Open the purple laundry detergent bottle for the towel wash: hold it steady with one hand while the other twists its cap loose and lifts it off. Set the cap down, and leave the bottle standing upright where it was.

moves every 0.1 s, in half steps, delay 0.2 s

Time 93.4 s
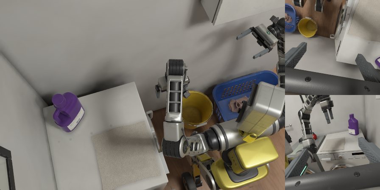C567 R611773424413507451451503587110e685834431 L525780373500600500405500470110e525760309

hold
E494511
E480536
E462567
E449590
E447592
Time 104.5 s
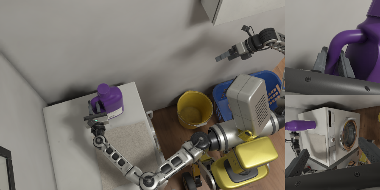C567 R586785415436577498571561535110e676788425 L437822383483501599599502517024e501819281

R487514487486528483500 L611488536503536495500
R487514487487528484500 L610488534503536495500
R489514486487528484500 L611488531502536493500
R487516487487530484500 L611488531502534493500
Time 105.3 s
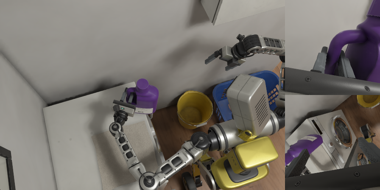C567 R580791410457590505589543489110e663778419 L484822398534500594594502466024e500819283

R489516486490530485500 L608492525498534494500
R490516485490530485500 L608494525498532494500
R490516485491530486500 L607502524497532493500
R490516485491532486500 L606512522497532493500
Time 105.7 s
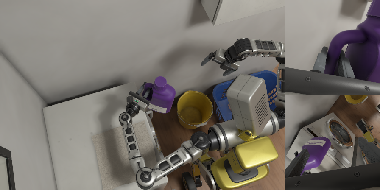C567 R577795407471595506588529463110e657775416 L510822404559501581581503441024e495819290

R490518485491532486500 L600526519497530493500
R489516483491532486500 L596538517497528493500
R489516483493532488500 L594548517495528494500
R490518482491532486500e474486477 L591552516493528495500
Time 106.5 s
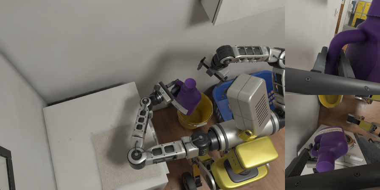C567 R572803401492600503566508425110e644769406 L548838412585500553553503415024e487827316

R493512488495522491500e481488474 L574520509493522495500
R495508491498514494500e490492482 L553510505492516496500
R499502496499508498500e495494491 L527500501
L509496498495502497500
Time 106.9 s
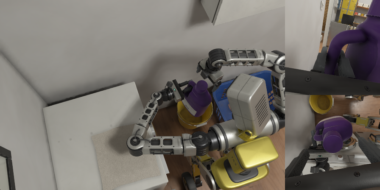C567 R570806398500600500551500414110e640766401 L567846415593500536536502407024e486832330

hold
L500494500492500494500
L500492500491500492500
L502492499491500492500
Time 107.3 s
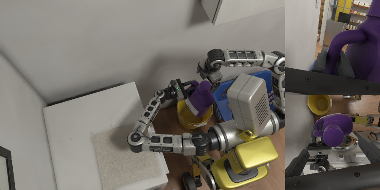C567 R570806398500600500550500413110e641766400 L568846415594500535535502406024e486832331

hold
hold
L502494499492500496500
hold
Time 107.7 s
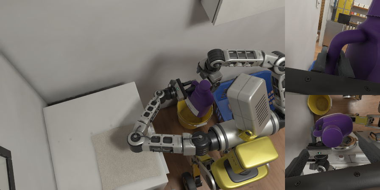C567 R570806398500600500550500413110e641766400 L568846415594500535535500406024e487832331

R502506499500500500493 L502492499492500494500
R503518497
R504532499503500500488
R506544501
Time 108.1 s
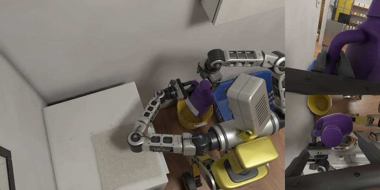C567 R570807398500600500550500413103e641766401 L568846415594500535535499406024e487832331

R506546501501500502491
R503540500 L500494500
R502534499501500502494
R502528499
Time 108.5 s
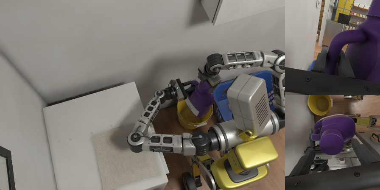C567 R571816398499600501550501413082e643768404 L568846415594500535535499406024e487832331

R502520499500500500500
hold
hold
R500498500500500500460
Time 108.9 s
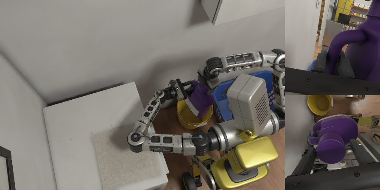C567 R571821398499600501550502413076e643769405 L568846415594500535535499406024e487832331

R500498500500500500460
R500498497500500500490
R500498497500500500490
R500498497500498500490
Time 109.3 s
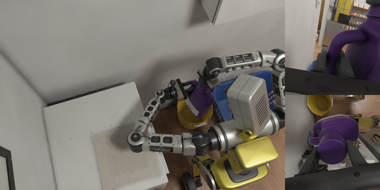C567 R571821398499600501550502413057e643769405 L568846415594500535535500406024e487832331

R502498499500490500500
R502498499500478500500
R502498496500462500500
R501498494500446500500
R497498493497426503500
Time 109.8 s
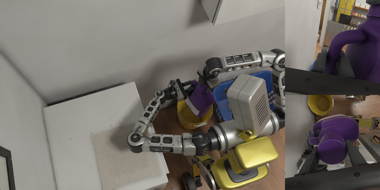C567 R571821399500600502556502417057e643769406 L567846415593500537537499407024e486832330

R494498489494410505500
R491498486492394506500
R491498486492382506500
R490498488492378506500
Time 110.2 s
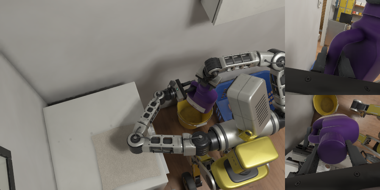C567 R572821399504600504592498461057e641773409 L567846414593501537537502407024e486832329

R492498494497384505500
R496496495500386503500
R496496495503388503500
R493496495501388504500
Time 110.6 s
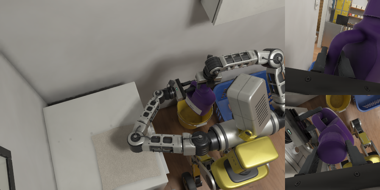C567 R572821398501600501594499534057e640780415 L567846414594497534534501406024e487833331

R492496496501388504500e498508504
R492496496501388504500e501502502
R493496495501388504500e504496499
R493496495499388506500e501502502
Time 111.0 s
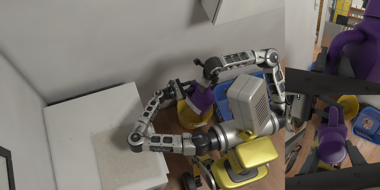C567 R572821398502600501531498595057e638783416 L567845414594497534534500406024e487833331

R492496494499388506500e503498500 Le500490503
R492496494498388504500e500502503
R494496492498388504500e503498500
R494498492497388503500e501504502
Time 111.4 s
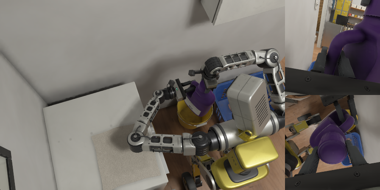C567 R572821399502600502462499593057e638783416 L567845414594497533533500406024e486832331

R494498492497388503500e502500499
R494496492497388503500e500504503
R495496491496388501500e501500502
R495498491496388501500e498500501
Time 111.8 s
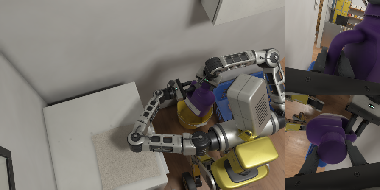C567 R572821399501600503407499537057e639783416 L567846414594497533533499406024e486832331

R495498491494388499500e500500500
R497498493496388498500e497504503
R498498491496388498500e497502500
R498498491496388498500e493510503
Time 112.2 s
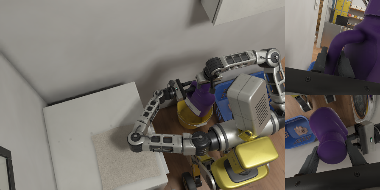C567 R571820399499600504409501459057e639782416 L567845414594497533533499406024e487832331

R498498494497390497500e489520509
R498498494497404500500
R498498494497420500500
R498500494499440498500
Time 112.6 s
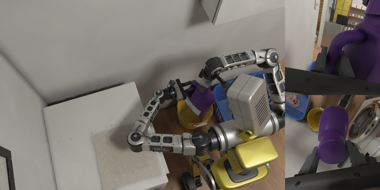C567 R571820399500600503465502406057e638785417 L567846414594498534534500406024e486832331

R497500493500458500500
R498496494498478501500
R498490494
R498486494
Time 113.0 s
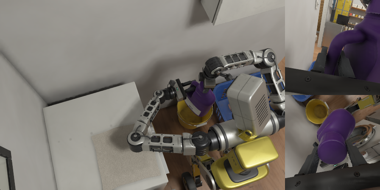C567 R571820398500600503502503400057e637788418 L567846414594498534534500406024e486832331

R498486494
R499490496
hold
hold
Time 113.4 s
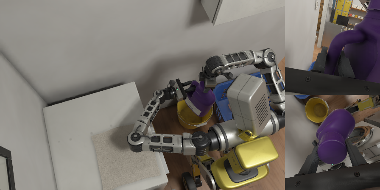C567 R571818398500600502504502400057e636787418 L567845414594497534534500406024e486832331

R498470494500502500500
R498442494500506503500e503458472
R498426494503506510500e516444466
R496426495507504518500e521452472 L500494500
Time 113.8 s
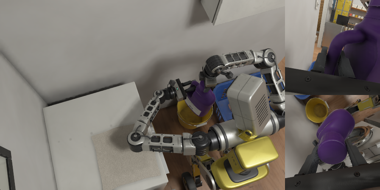C567 R571814398500600502502502400057e636783415 L567846415594498534534500406024e487832331

R496440501508504522500e523470487 L483484495493498495500
R496456501506504521500e523482497 L462476492
R497474500503502513500e514490499 L437468486495494494500
R497490500502500506500 L419460483495490494500
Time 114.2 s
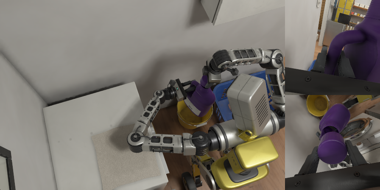C567 R570800398487599506498506400057e641776411 L565845414593500536536499407024e486830328

R490506503501500507500 L410454481493488495500
R479518509500500513500 L409446484495484494500
R461528516498498523500 L412440484495480494500
R448534519496494529500 L414436483495476494500
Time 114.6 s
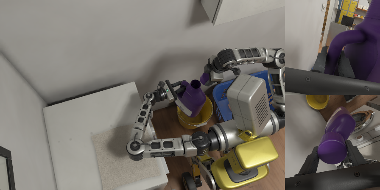C567 R568799399480598507497507400057e642776413 L548838411591500542542498409024e487826315

R442536521497494534500e503550539 L412438484495474494500
R442534521498494535500 L409444484495472494500
R441532520498494538500 L405454482495470494500
R445530519498494538500 L400466478496470495500
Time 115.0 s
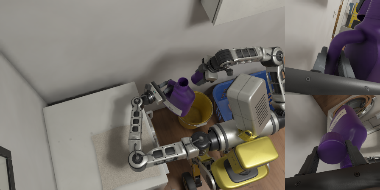C567 R557807403460591504500504400057e643786420 L529826407582500558558498418024e490822302

R448530519496494537500 L399478477498470494500
R450530518496494537500 L396488476497468493500e518500459
R451530516496494537500 L396492474497468493500
R455528514496494537500 L396492474497468493500
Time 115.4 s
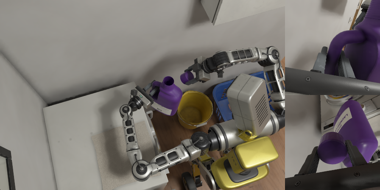C567 R545813407437577500503502400057e645798427 L507822403567501574574499433024e494820292

R457528514496494537500e512552518 L396492474497466493500
R461528516496494537500e513552516 L398490472499466493500
R465528513496494537500 L398490470499466493500
R469528512496494537500 L396492471499466493500
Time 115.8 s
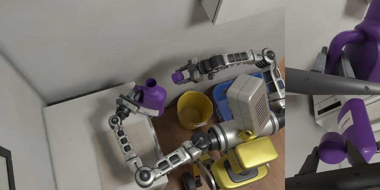C567 R535820410419558494507501400057e648810431 L484822397547502588588499453024e497820286

R472528513496494537500 L395492469499466493500
R476526512496492537500 L397490468499466493500
R480528511496492537500e508560501 L398490467499464493500
R485528510496494537500e511530501 L395490466501464492500
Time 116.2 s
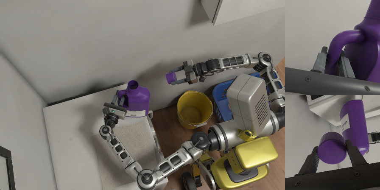C567 R528826413407534489512501401057e649825432 L462822390524502597597499476024e499819284

R489526509496494537500e510490502 L394490465502464493500
R494524508496492537500 L396490464502464493500
R500524510496492537500 L399490464502464493500
R505524509496492537500 L399490464502464493500
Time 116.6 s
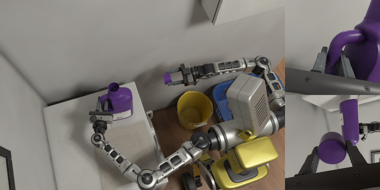C567 R524833415402508483517502401057e650825433 L439822383497503600600500503024e498819285

R508524504496492537500 L397488465503462495500
R513524503498490535500 L397488465503462495500
R515524503498490535500 L398490464505462493500
R518524503498490535500 L401492464505462493500
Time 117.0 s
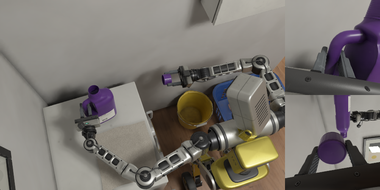C567 R525838417404482477522504403057e647831431 L416822376470503595595501530024e496819289

R524524501499490537500 L407496465505462493500
R528526500499490537500 L412498468506466495500
R533528499498488535500 L426502472506470495500
R534530498500488531500 L442506480506476495500
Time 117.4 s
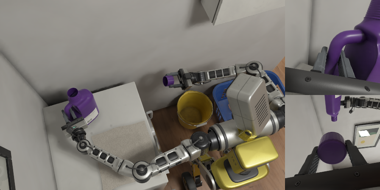C567 R529844418414458471528510404057e643842428 L394823368445503583583502555024e492820297

R532524495499492524500 L467512488506486495500
R525516495500494516500 L487518493506494495500
R513506497500496510500 L500522497506498495500
L504518499
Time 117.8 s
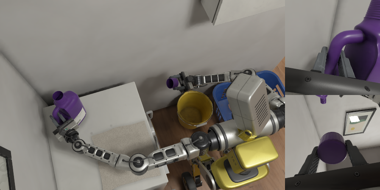C567 R535850417426442466532515406057e639851423 L383827364433503574574502567024e489822304

L504510502
hold
hold
hold
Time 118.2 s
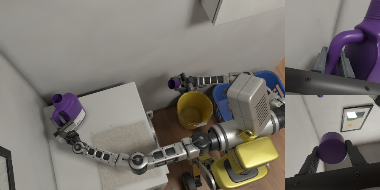C567 R536851417428440464533516407057e638851423 L383830364432501574574499568024e489823304

L504504499500500500504
L508504494
L508504491500500500500
L506508492507500505520
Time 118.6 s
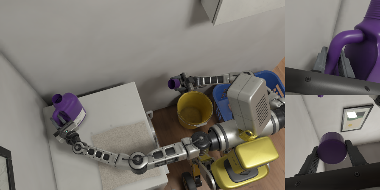C567 R536851417428440464533516407057e638851423 L383830363432500574574499568024e490822303

L503508495
R500500500 L502506496
L514502486e509502470
Re503496503 L529502469e521502447
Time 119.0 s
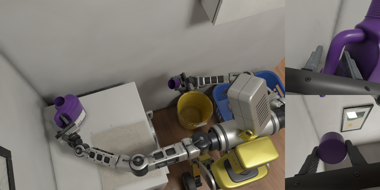C567 R536851417428440464533516407057e638851423 L384831362433496574574498567044e490823302

L545504448
L561506435500502500503
L574508439499506496500
L584508460498510491505
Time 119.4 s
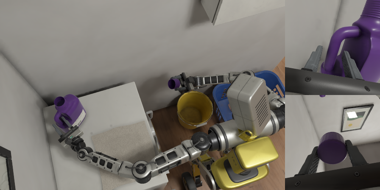C567 R536851417428440464533516407057e638851423 L391832354432496574574498568044e497823287

L590508496495518484500
L595510528492524478505
L597512550490528475500
L597512555490528475506
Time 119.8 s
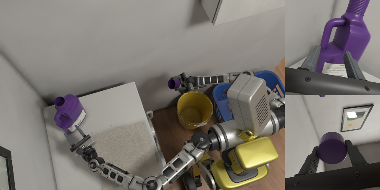C567 R536851417428440464533516407057e638851423 L409834348439503579579493561057e508816274

L596512561489528473500
L597512565489526473506
L597514568489526473500
L595514570489526473505e498442530
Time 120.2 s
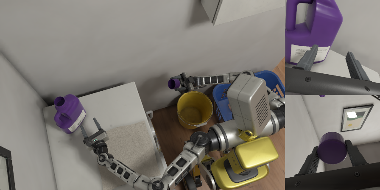C567 R536851417428440464533516407057e638851423 L430836360458520589587482545069e511803274

L594514568489524473500e495446535
L597514568487524474506e493454536
L597514565487524474500e495456538
L599512564489522473505e492462540
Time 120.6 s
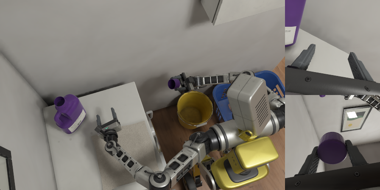C567 R536851417428440464533516407057e638851423 L453840377482536592589466530080e511791281

L600510560489522473500e493466539
L602510556488522476503e493468542
L603510553488522476500
L604510552487520474500
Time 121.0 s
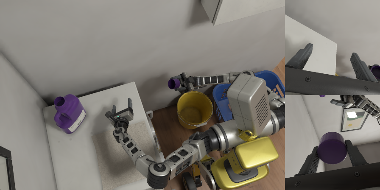C567 R536851417428440464533516407057e638851423 L472842388502544590586453521088e509783289

L606510548485520476500
L608508544487520477500
L610508540488520476500
L610508537488520476500e486488550
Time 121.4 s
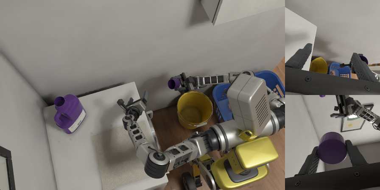C567 R536851417428440464533516407057e638851423 L495844399524551583579440514088e507779299

L610506534488520476500e488490551
L609504533490518475500e485498551
L597508534492514478500
L580514535495510484500
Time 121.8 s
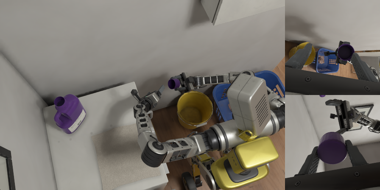C567 R536851417428440464533516407057e638851423 L518846407544552573569428510088e504777309

L557520536
L537522537500502497500
L524522532
L516518526
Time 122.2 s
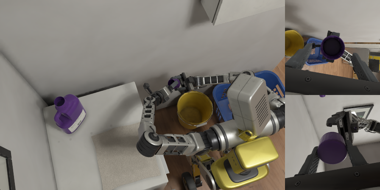C567 R536851417428440464533516407057e638851423 L535850416554549568561422508088e499782319

L509510514
hold
hold
L498500501500500500495
